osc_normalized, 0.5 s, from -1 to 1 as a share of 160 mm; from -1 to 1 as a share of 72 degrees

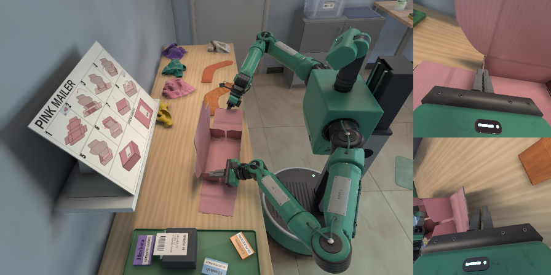R 547 -111 879, 40 42 -82, -5 -88 -47, 6. L 580 281 866, 90 -14 -40, -6 -98 21, 2. Base. Camera 490 932 1734, 11 -71 -70, -99 -11 -5

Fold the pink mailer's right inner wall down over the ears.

[0.012, 0.200, 0.039, 0.001, 0.001, 0.001, 0.40, -0.006, -0.069, 0.010, 0.153, -0.009, -0.005, 1.00, 0.000, 0.000, 0.001]
